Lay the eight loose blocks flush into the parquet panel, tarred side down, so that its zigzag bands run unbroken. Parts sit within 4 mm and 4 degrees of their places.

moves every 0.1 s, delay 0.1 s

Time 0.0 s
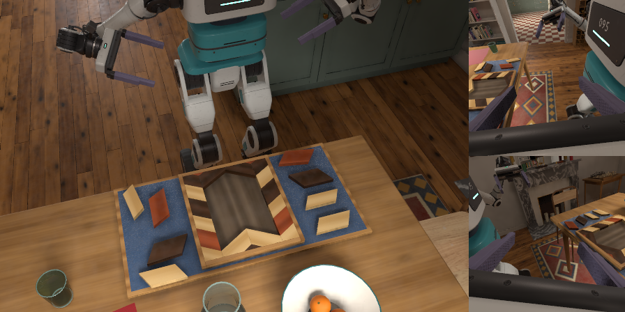C549 R443709521595532496485533407128e374731585 L544696548415546475470497595128e621720613

hold
R500497500 L500498500
R500491500e500491500 L500491500e500491500
R500483500e500482500 L500483500e500482500
R500477500e500478499 L500477500e501477499
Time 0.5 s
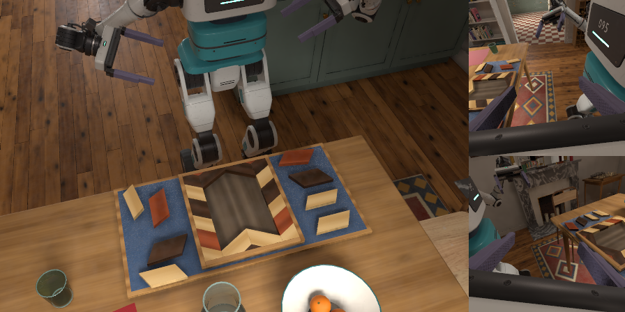C549 R443706521595531496486533407128e374729585 L544693548415546475470496595128e621718613

R500475500e499478498 L500475500e501477498
R500477500e499479499 L500477500e501478499
R500480500e500480500 L500481500e500480500
R500481500e500480500 L500480500e500481500
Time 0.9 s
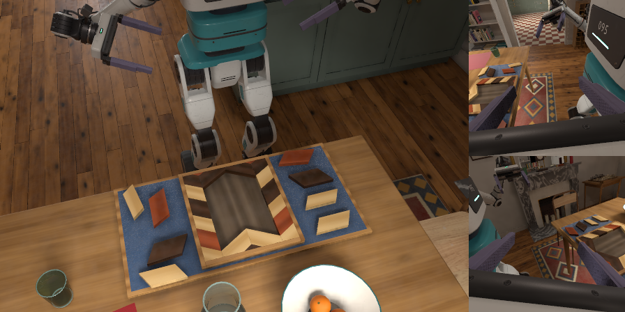C549 R443696521595532496485533407128e374719585 L544683548415546475470496595128e621708612

R500482500e501481501 L500481500e499481500
R500486500e502482503 L500486500e498484503
Re502490503 Le498492504
hold
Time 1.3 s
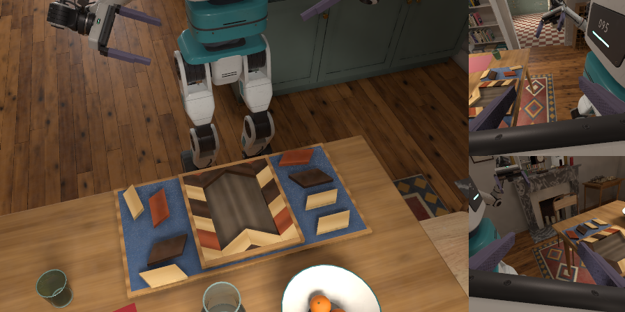C549 R443689521595532496486533407128e374711585 L544676548415546475470497595128e621700613

hold
hold
R500499500
B500500499
B502500493
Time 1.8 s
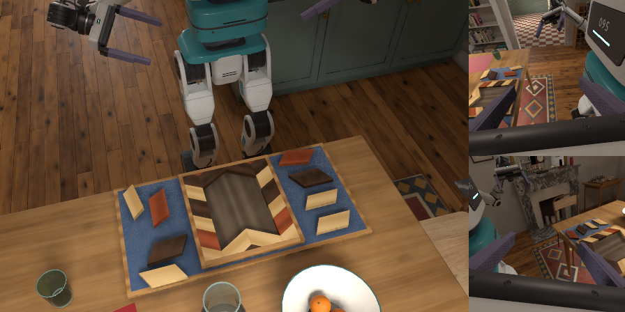C549 R443689521595532496485533407128e374710585 L544676548415546475470497595128e621699613

B505500481
B509500468
R499500500 B512499456
L499500499 B515499445
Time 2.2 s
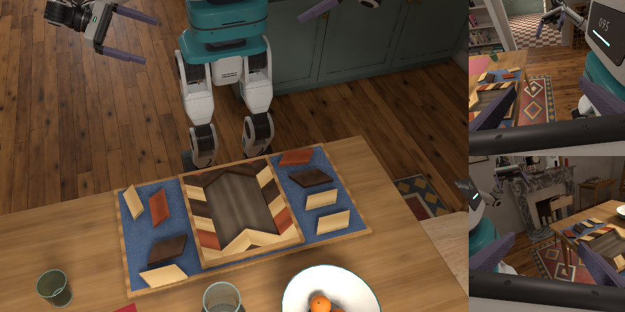C549 R438689522594532491480533408128e374710590 L541676543413546479475497597128e621699604

B518499437
B519499431
B520499428
B520499427
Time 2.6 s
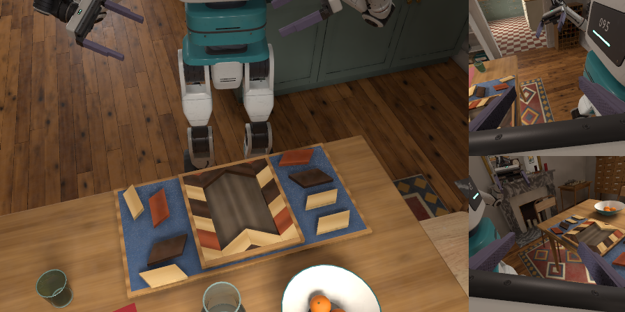C549 R426689525592532476466533412128e373710605 L531676529411546494491496600128e619699572

B519499429
B518499434
B516499441
B513499450
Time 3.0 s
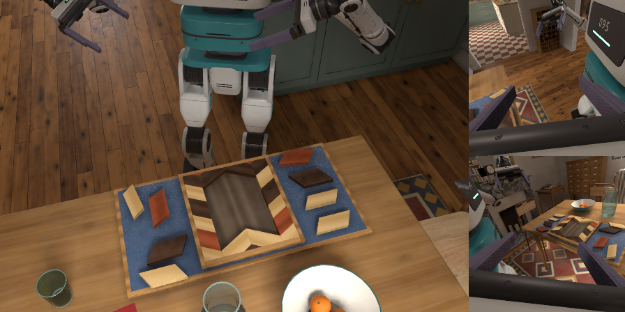C549 R410689533584531456447533422128e377710622 L513676514412546514514496599128e610699536

B510499461
B507500473
B504500487
R501500499 L502500500 B503500501
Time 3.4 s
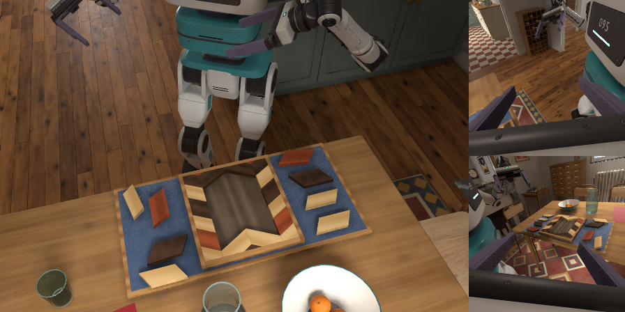C549 R401689540577531444436533431128e381710632 L500676506415546527528496596128e600699517

B507500514
B515500526
R500500498 B523501538
B529501550
